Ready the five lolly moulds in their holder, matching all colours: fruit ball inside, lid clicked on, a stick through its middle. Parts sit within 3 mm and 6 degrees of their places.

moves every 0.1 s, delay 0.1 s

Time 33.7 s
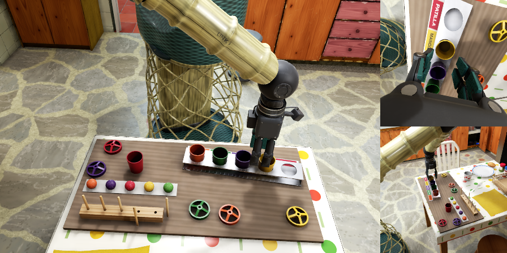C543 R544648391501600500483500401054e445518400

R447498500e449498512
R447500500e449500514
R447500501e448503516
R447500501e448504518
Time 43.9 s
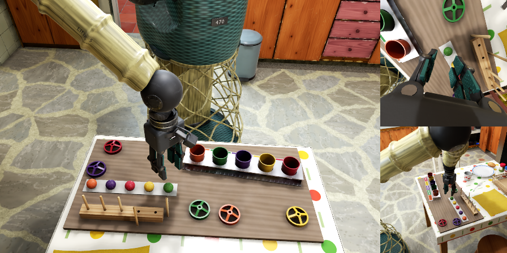C543 R482650379501600500422501437039e394518422

R447505494500511501500e461511525
R448505494500511501500e462513526
R448505493500511501500e465513526
R448506493500510501500e468513526
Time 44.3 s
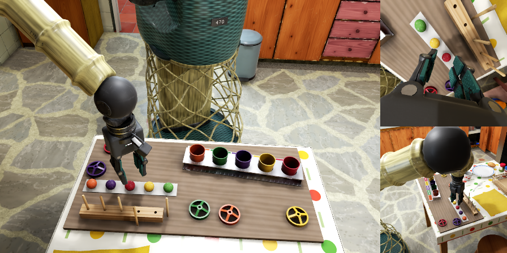C543 R461653377501600500414501449039e381523431

R453507494500510501500e473512523
R461507495500511501500e480510518
R475506496500510502500e490505509
R488506498500507502500e498502501
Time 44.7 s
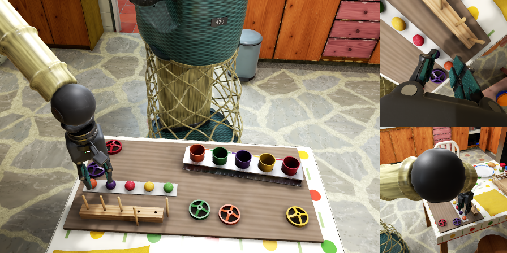C543 R439657375501600500406501466039e367530443

R495504499500504501500e501499499
Re500499500
hold
hold
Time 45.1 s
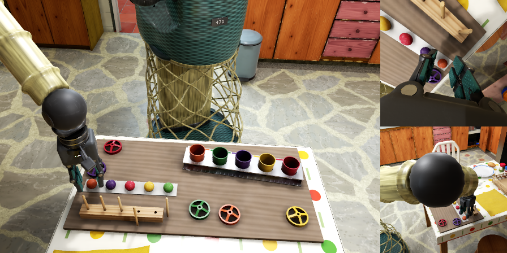C543 R437658375500600500404501471039e367530443

hold
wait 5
R501499500
hold
hold
